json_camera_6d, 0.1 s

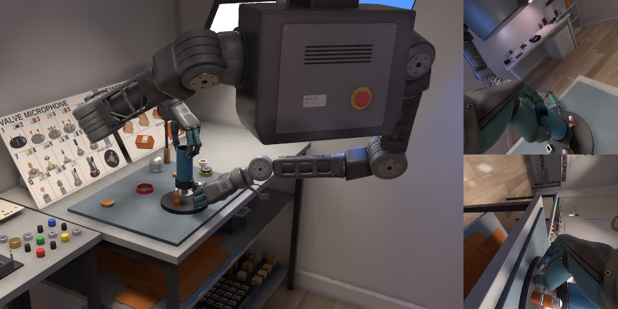R -96 149 1531, -60 37 71, -68 23 -70, 5, tips 14 32 124, 16 60 126, 6 44 74, -10 40 66. L -143 -11 1518, -3 93 36, -73 -27 63, 43, tips 14 -17 124, 24 -74 125, 6 -76 125, -10 -43 56. Base. Camera 738, 3 -93 -37
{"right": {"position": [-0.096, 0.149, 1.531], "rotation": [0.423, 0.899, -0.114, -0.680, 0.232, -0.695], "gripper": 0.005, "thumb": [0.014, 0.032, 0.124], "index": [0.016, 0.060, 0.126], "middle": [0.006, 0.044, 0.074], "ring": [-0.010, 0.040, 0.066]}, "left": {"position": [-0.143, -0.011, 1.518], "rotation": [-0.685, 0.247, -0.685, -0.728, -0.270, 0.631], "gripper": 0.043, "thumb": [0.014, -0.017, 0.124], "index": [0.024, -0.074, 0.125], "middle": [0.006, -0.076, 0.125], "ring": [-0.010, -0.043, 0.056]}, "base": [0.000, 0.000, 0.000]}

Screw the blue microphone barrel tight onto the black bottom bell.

{"right": {"position": [-0.091, 0.162, 1.535], "rotation": [0.446, 0.886, -0.124, -0.681, 0.247, -0.689], "gripper": 0.007, "thumb": [0.020, 0.031, 0.125], "index": [0.016, 0.061, 0.126], "middle": [0.006, 0.044, 0.074], "ring": [-0.010, 0.040, 0.066]}, "left": {"position": [-0.142, -0.010, 1.518], "rotation": [-0.685, 0.246, -0.686, -0.728, -0.270, 0.630], "gripper": 0.028, "thumb": [0.014, -0.027, 0.123], "index": [0.023, -0.069, 0.124], "middle": [0.006, -0.071, 0.124], "ring": [-0.010, -0.043, 0.056]}, "base": [0.000, 0.000, 0.000]}
